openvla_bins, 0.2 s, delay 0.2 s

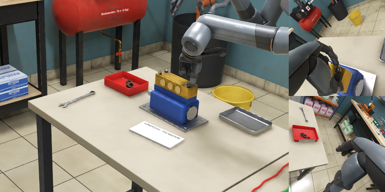R 178 -334 1960, -5 90 43, -100 -6 0, 96, tips 17 -13 122, 29 106 123, 6 107 125, -18 107 121. L 158 -42 1624, -5 90 43, 5 43 -90, 9, tips 17 -29 108, 25 -63 109, 6 -44 72, -13 -40 64. Base. Camera 787, 5 -90 -43

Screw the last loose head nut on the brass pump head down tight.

128 128 128 128 128 128 255 128 128 128 128 128 128 128 128 128 128 128 128 128 128 128 131 64 97 22 128 128 128 128 128 128 128 128 128 128 128 128 128 128 128
